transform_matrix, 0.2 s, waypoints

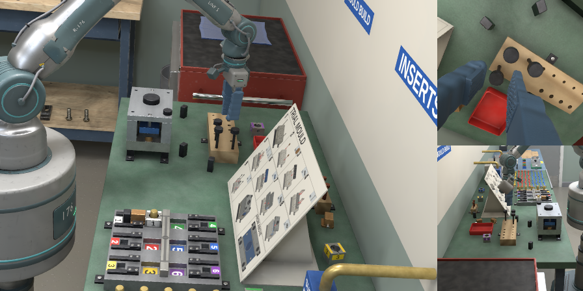R 488 421 157, -1 1 -100, -46 89 1, 31. Base. Camera 658 -1260 967, -10 87 -48, 98 17 11
matrix: -0.888 -0.459 -0.007 0.488 -0.459 0.888 0.006 0.421 0.004 0.009 -1.000 0.157; gripper: 0.031
base: 0.000 0.000 0.000

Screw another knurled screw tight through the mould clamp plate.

matrix: -0.762 -0.647 -0.002 0.503 -0.647 0.762 -0.001 0.426 0.002 0.000 -1.000 0.140
